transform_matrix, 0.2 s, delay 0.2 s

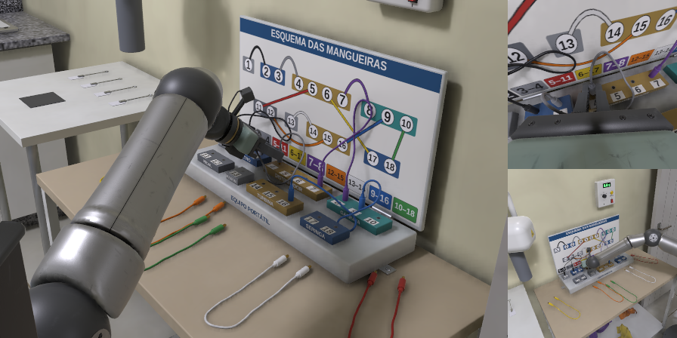R 793 -218 93, 37 -75 -55, -90 -44 1, 11. Base. Camera -427 -232 639, 90 5 -43, 6 -100 1
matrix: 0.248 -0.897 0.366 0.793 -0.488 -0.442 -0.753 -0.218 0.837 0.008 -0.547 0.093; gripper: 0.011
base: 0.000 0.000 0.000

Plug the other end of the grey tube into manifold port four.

matrix: 0.252 -0.896 0.365 0.793 -0.492 -0.443 -0.750 -0.218 0.834 0.009 -0.552 0.077; gripper: 0.000
